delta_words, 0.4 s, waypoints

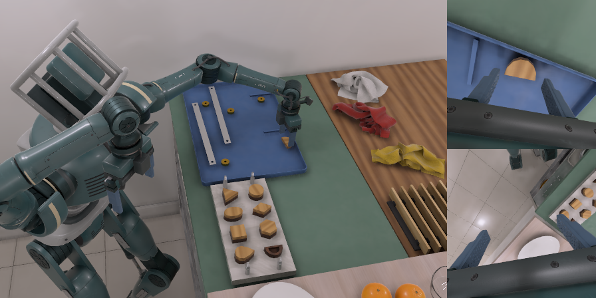R -195 796 728, 0 100 0, 47 0 88, 110. L 241 1190 1353, 0 100 -1, 32 -1 -95, 69. Base. Camera 1239, 0 68 73, 100 0 0

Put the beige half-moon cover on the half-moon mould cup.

R right 0 L down 22 tipaway 0 B500500500
